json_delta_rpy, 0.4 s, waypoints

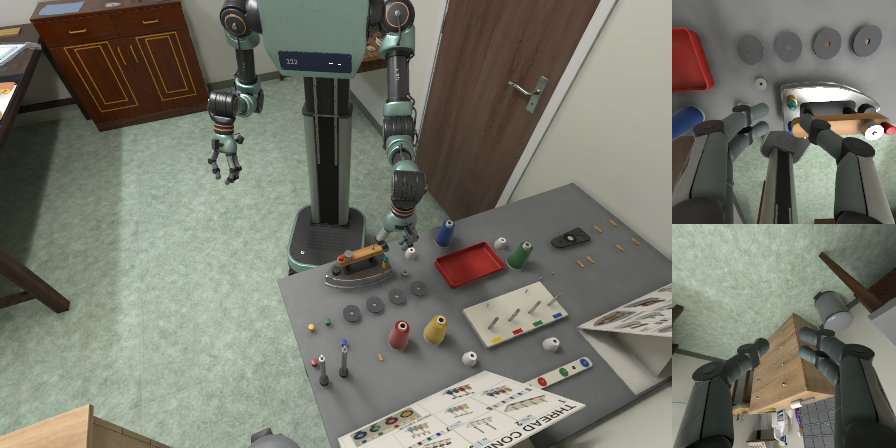R 390 -278 189, 39 -11 -91, 36 93 5, 32, tips 0 -25 145, 12 24 147, -12 24 147. L 585 292 159, 0 0 -100, 37 -93 0, 33, tips 0 26 146, 12 -25 146, -12 -25 147. Base. Camera 1189 199 942, -65 -8 -76, -12 99 0

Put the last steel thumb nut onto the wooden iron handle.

{"right": {"position": {"x": -0.1, "y": -0.1, "z": 0.0}, "thumb": {"thumb_x": 0.0, "thumb_y": -0.3, "thumb_z": 0.1}, "index": {"index_x": 0.0, "index_y": 0.3, "index_z": 0.1}, "middle": {"middle_x": 0.0, "middle_y": 0.3, "middle_z": 0.1}}, "left": {"position": {"x": -9.2, "y": 49.6, "z": -69.1}, "rotation": {"roll": -0.1, "pitch": 0.4, "yaw": 22.0}, "grip": 0.27, "thumb": {"thumb_x": 0.0, "thumb_y": 1.0, "thumb_z": 0.0}, "index": {"index_x": 0.0, "index_y": -0.1, "index_z": 0.0}, "middle": {"middle_x": 0.0, "middle_y": -0.3, "middle_z": 0.1}}, "base": {"forward": 0.0, "left": -0.1, "turn_left": 0.0}}
